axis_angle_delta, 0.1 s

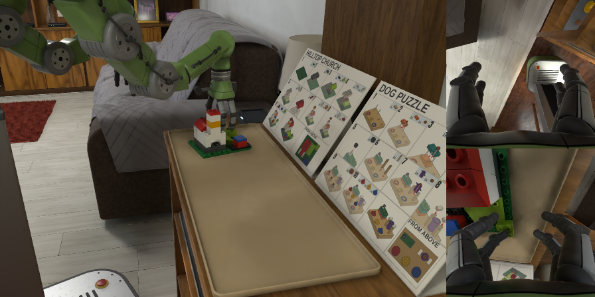R 567 -1 45, 0 -1 -100, 16 99 -1, 70, tips 19 -43 145, 18 43 146, -18 31 147, -18 -31 146. L 391 321 123, 0 0 -100, 0 -100 0, 126, tips 18 74 147, 18 -74 147, -18 -74 147, -18 74 147. Base. Camera -147 -1058 523, 52 75 -41, 83 -56 0

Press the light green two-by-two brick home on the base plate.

right position: -0.2 0.0 -1.0; rotation: 0.51 0.84 0.16 0.6; thumb: 0.0 0.0 0.1; index: 0.0 0.0 0.0; middle: 0.0 0.0 0.0; ring: 0.0 -0.2 0.1
left position: 0.1 0.0 0.0
base: 0.0 0.0 0.0
